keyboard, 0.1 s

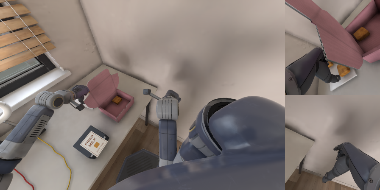R 131 470 301, -4 97 23, 59 -16 79, 72, tips 15 -12 123, 16 105 124, 6 44 75, -10 40 66, -22 39 60. L -358 519 369, -18 95 24, -40 15 -91, 45, tips 15 -5 125, 15 -88 125, 6 -44 74, -10 -40 66, -21 -39 59. Base. Camera 606, 0 80 60, 100 0 0

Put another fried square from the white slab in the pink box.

R> x1 L> f16 w1 x1
